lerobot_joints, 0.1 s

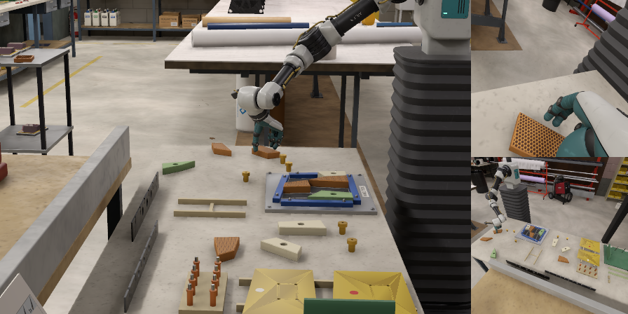R joints -8 54 58 67 -103 -154, 91 -612 813, -16 -12 -98, -63 78 1, 60, tips 15 9 124, 24 84 126, 6 84 126, -9 40 66, -22 39 59. Torso joints 455. Base. Camera 2615 -598 1473, -96 -4 -27, -5 100 1
{"j1.pos": -8.3, "j2.pos": 54.2, "j3.pos": 57.5, "j4.pos": 67.1, "j5.pos": -103.0, "j6.pos": -154.5, "grip.pos": 63, "thumb_x.pos": 14.8, "thumb_y.pos": 9.1, "thumb_z.pos": 124.5, "index_x.pos": 24.2, "index_y.pos": 84.0, "index_z.pos": 126.0, "middle_x.pos": 5.9, "middle_y.pos": 84.5, "middle_z.pos": 125.7, "ring_x.pos": -9.5, "ring_y.pos": 39.9, "ring_z.pos": 65.7, "little_x.pos": -21.7, "little_y.pos": 38.9, "little_z.pos": 59.2, "t1.pos": 454.9, "forward.pos": 0.0, "left.pos": 0.0, "turn_left.pos": 0.0}

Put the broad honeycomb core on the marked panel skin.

{"j1.pos": -6.4, "j2.pos": 52.5, "j3.pos": 55.2, "j4.pos": 64.3, "j5.pos": -102.7, "j6.pos": -155.7, "grip.pos": 63, "thumb_x.pos": 14.8, "thumb_y.pos": 8.8, "thumb_z.pos": 124.5, "index_x.pos": 24.2, "index_y.pos": 84.2, "index_z.pos": 126.0, "middle_x.pos": 5.9, "middle_y.pos": 84.7, "middle_z.pos": 125.7, "ring_x.pos": -9.5, "ring_y.pos": 39.9, "ring_z.pos": 65.8, "little_x.pos": -20.9, "little_y.pos": 39.1, "little_z.pos": 58.9, "t1.pos": 454.9, "forward.pos": 0.2, "left.pos": 0.1, "turn_left.pos": 0.0}
